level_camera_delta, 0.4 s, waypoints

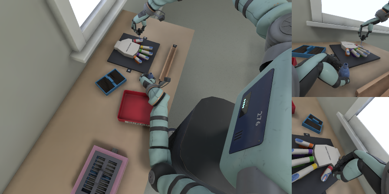R -9 619 687, 0 100 0, -99 0 -15, 9, tips 13 26 105, 20 47 105, 5 48 105. L 52 690 443, 32 63 71, 91 -1 -41, 25, tips 13 -19 104, 19 -56 106, 3 -56 105. Base. Camera 1513, 4 90 43, 100 -5 0

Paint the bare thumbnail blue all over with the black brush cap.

R501503500500500500491t501519494i499493497m499489494 L500500500500500500485t502471490i498520493m500511496 B500500500
